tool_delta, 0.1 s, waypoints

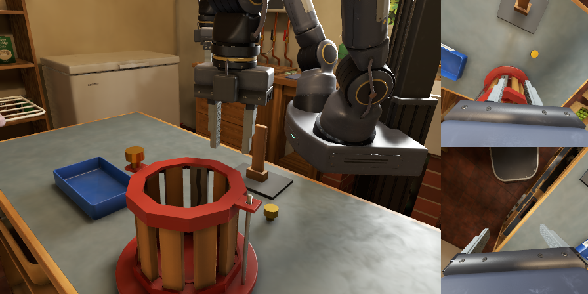R -31 158 991, 0 100 0, -1 0 -100, 110. L 22 191 463, 0 100 0, 94 0 -35, 42. Base. Camera 1180, 1 40 92, 100 -3 0

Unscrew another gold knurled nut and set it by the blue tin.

R500500500500500500500 L477472475500500595500 B500500500
